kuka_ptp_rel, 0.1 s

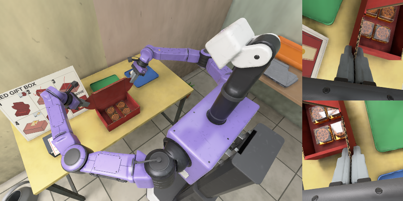R joints 80 36 97 82 81 72 -57, 602 -57 175, 13 55 -82, 98 -22 1, 6. L joints 76 43 107 59 81 98 -107, 633 253 174, 2 -57 -82, -100 -2 -1, 6. Torso joints 754. Base. Camera 7 381 940, 41 -44 -80, -69 -72 4

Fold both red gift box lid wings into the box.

R: PTP_REL {A1 -0.19, A2 0.77, A3 -0.21, A4 2.41, A5 -2.62, A6 -1.49, A7 6.62}
R: GRIP(0.5)
L: PTP_REL {A1 -2.03, A2 2.24, A3 1.73, A4 4.53, A5 -0.59, A6 -3.36, A7 6.21}
L: GRIP(0.0)
